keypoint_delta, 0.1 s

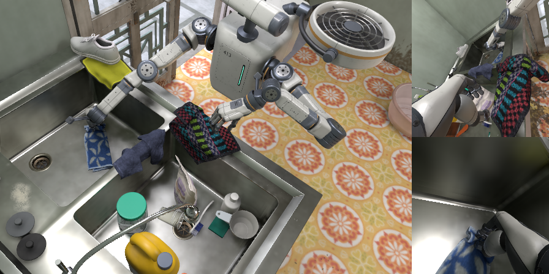R -370 1210 907, -7 100 -2, -37 0 93, 2, tips 13 35 125, 21 51 126, 4 52 127, -12 47 122, -28 49 109. L 166 883 704, -9 99 -11, 100 9 3, 36, tips 15 -21 124, 21 -72 125, 4 -72 125, -13 -73 122, -27 -74 109. Camera 1232, 10 80 59, 99 -12 0

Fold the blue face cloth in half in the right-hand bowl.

R501502503496500503500500494t503513494i500499498m499504498r499511501l498511502 L500500500495500500504501500t500501500i500500500m500501500r500500500l500500500
